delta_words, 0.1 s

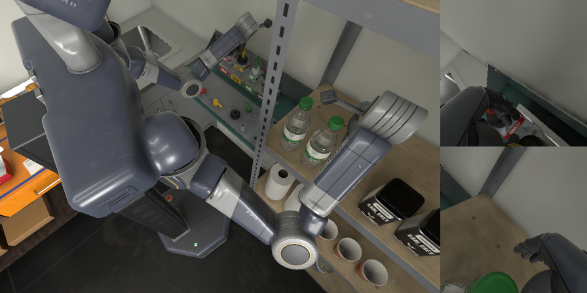R 309 511 312, 0 100 -1, 58 0 81, 96, tips 15 -12 123, 21 106 124, 4 106 125, -13 107 122, -28 104 102. L 45 691 880, 3 100 2, 35 1 -94, 18, tips 11 -45 119, 24 -78 125, 7 -78 126, -10 -40 66, -21 -39 59. Base. Camera 1744, -6 87 49, 100 7 0

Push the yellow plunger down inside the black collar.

R right 4 down 2 near 1 tipaway 0 L right 10 down 18 near 17 tipnear 1 cw 1 tipleft 1 open 61t506561502i500501500m500500500r500500500l500500499 B500500500
